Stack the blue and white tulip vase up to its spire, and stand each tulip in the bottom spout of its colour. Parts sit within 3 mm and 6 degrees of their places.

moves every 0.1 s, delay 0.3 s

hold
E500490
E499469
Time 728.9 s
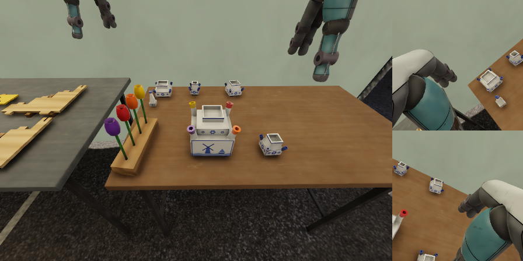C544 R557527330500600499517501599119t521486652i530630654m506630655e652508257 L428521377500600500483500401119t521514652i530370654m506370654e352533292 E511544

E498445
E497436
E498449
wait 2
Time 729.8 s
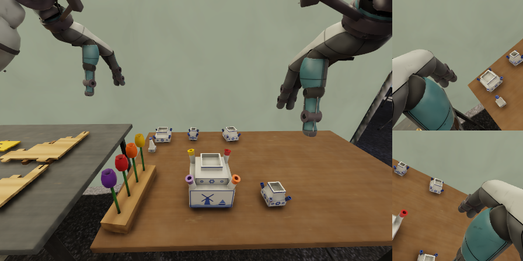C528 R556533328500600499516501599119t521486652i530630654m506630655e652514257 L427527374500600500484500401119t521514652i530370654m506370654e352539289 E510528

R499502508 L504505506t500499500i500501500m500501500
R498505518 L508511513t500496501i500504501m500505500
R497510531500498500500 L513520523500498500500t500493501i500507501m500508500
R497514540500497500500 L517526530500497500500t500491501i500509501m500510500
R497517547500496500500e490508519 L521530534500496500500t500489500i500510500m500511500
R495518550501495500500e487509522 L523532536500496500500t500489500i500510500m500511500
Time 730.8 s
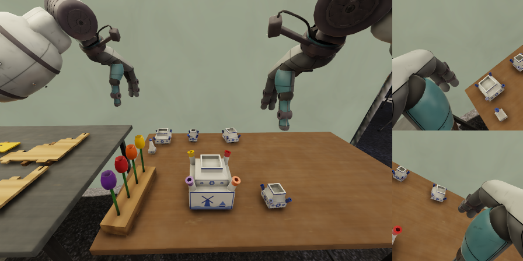C528 R554540349501600499511501599119t521486652i530630654m506630655e646518267 L436540390500600499489499401094t522499653i530385655m506385654e360543298 E510528

R495520551502494501500e484512522 L521537535501495500500t500493500i500502500m500503500e513507510
R495521551502494501500e482513522 L519539533501495500500t500499500i500501500m500501500e522513516
R495520551501494500500e480512523 L518539532501495500500t500497500i500501500e524517516
R495520551501494500500e478512524 L517543531501495500500t500490500i500506500m500505500e524519515
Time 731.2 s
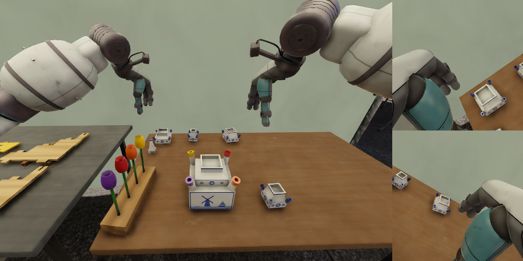C528 R551548371501600498502502600119t521486652i530630654m506630655e639523276 L446554405500600499496499400080t522492653i530392655m506392654e370548307 E510528

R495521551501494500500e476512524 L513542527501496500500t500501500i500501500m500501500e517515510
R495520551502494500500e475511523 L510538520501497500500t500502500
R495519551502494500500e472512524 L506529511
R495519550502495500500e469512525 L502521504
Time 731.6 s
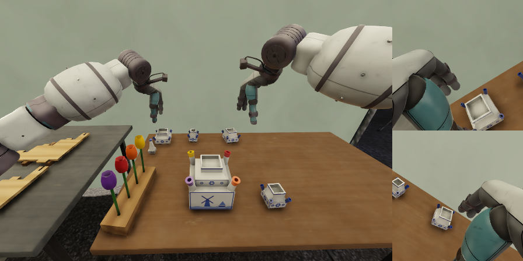C528 R549556392500600498493502600119t521486652i530630654m506630655e631528286 L453570419500600499503499400074t522488653i530394655m506393654e379554314 E510528

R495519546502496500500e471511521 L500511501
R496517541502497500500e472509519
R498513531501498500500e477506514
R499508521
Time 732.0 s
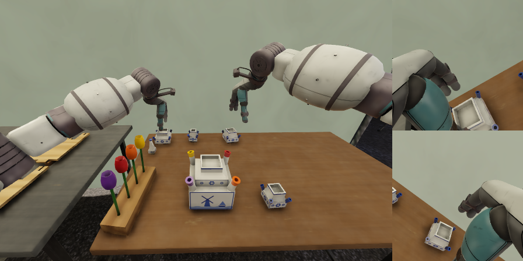C528 R547564412500600499485501599119t521486652i530630654m506630655e618532297 L456583424500600500505500400075t521489653i530394655m506394654e382558316 E510528

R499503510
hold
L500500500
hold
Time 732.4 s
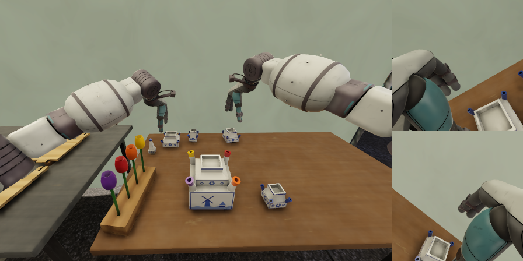C528 R545570426500600499482501598119t521486652i530630654m506630655e608535303 L456584424500600500505500400075t521490653i530394655m506394654e382559315 E510528

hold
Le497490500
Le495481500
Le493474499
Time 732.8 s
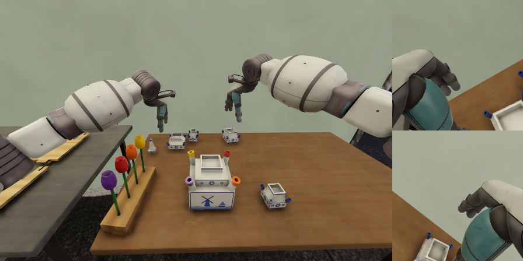C528 R545570427500600500482500598119t521486652i530630654m506630655e608535304 L456584424500600500505500400075t521490653i530394655m506394654e382559316 E510528

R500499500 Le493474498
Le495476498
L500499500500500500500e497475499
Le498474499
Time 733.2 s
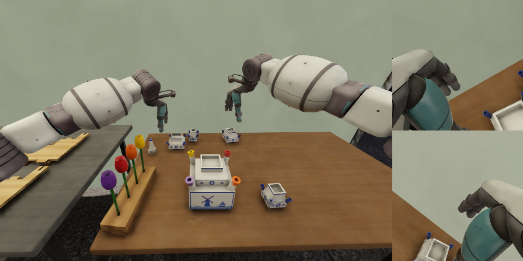C528 R545570427500600500482500598119t521486652i530630654m506630655e608535303 L456584424500600500505500400075t521490653i530394655m506394654e381552315 E510528

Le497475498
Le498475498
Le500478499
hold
